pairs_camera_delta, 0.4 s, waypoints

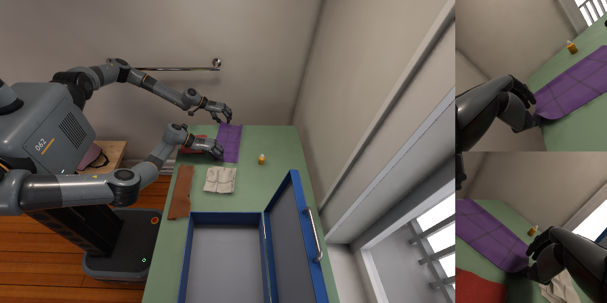R -55 16 1034, 40 64 66, 91 -18 -38, 23, tips 17 27 123, 25 66 124, 6 66 125, -14 67 121. L -16 -162 1185, 42 62 66, -90 19 40, 23, tips 17 -27 124, 25 -66 124, 6 -66 124, -14 -66 121. Base. Camera 825, -2 -65 -76

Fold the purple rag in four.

R: position x=-3 y=-1 z=+0 rotation rx=+0.1 ry=-0.4 rz=+0.4 grip=-1 thumb thumb_x=+0 thumb_y=-1 thumb_z=+0 index index_x=+1 index_y=+0 index_z=+0 middle middle_x=+0 middle_y=+0 middle_z=+0 ring ring_x=+0 ring_y=+0 ring_z=+0 | L: position x=-3 y=-1 z=+1 rotation rx=+0.1 ry=-0.7 rz=+0.6 grip=+1 thumb thumb_x=+0 thumb_y=+0 thumb_z=+0 index index_x=+0 index_y=+0 index_z=+0 middle middle_x=+0 middle_y=+0 middle_z=+0 ring ring_x=+0 ring_y=+0 ring_z=+0 | base forward=+0 left=+0 turn_left=+0.0
